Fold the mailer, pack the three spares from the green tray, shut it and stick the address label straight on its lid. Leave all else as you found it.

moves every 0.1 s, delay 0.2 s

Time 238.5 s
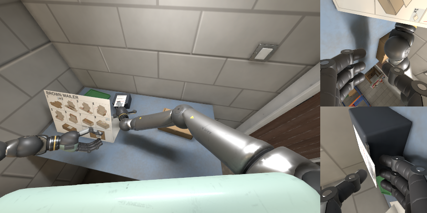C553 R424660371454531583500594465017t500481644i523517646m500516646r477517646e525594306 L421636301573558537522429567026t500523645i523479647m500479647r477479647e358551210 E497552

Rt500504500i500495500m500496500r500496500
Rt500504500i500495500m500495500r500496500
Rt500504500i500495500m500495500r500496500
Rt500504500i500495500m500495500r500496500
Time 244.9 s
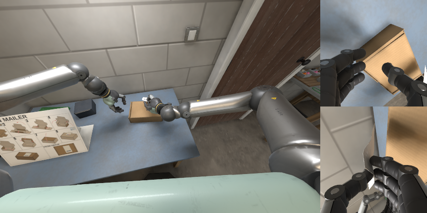C553 R481634361451548573503585447000t500491645i523503646m500506647r477505646e595575313 L441641365519597516557476579026t500523645i523479647m500479647r477479647e381556292 E497552

L508500520
L502499505500500503500
hold
R499499498
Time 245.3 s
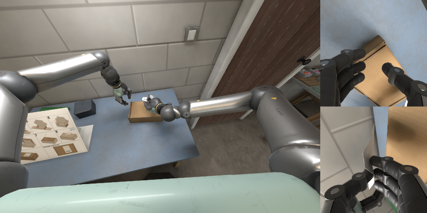C553 R481634360451548573503585447000t500491645i523503646m500506647r477505646e594575313 L443642372510599514559483579026t500523645i523479647m500479647r477479647e394554303 E497552

hold
hold
L502500499
R501500499 L502500499
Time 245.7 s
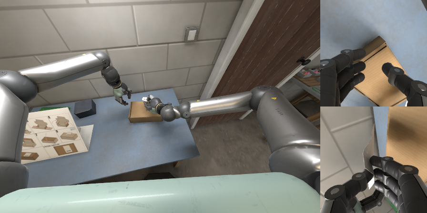C553 R481634360451548573503585447000t500491645i523503646m500506647r477505646e595575313 L443642372510599514559483579026t500523645i523479647m500479647r477479647e394554303 E497552

hold
hold
hold
R501510496 L512500500500508500500
